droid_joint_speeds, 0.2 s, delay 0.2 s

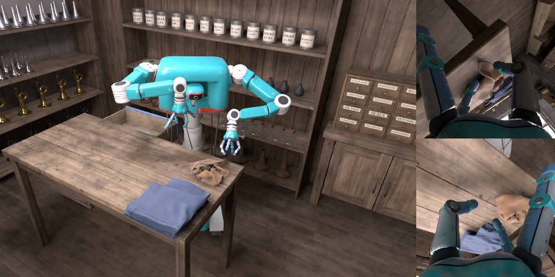R joints 83 38 -62 113 93 -98 51, 368 -82 1026, 0 0 -100, 77 64 0, 40, tips 0 -27 123, 96 0 109, 0 27 123, -97 0 108. L joints 48 56 -76 133 -160 75 162, 405 186 857, 59 -14 -79, 34 94 9, 40, tips 0 27 123, 96 0 109, 0 -27 123, -96 0 109. Torso joints 463. Base. Camera 1809 -87 1774, -86 9 -50, 9 100 3

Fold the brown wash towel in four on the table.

[0.00, 0.00, 0.00, 0.00, 0.00, 0.00, 0.00, 0.68, 0.000, 0.000, 0.000, 0.000, 0.000, 0.000, 0.000, 0.000, 0.000, 0.000, 0.000, 0.000, 0.06, -0.27, -0.13, -0.25, -0.15, 0.17, -0.13, 0.68, 0.000, 0.000, 0.000, 0.000, 0.000, 0.000, 0.000, 0.000, 0.000, 0.000, 0.000, 0.000, 0.000, 0.000, 0.000, 0.00]
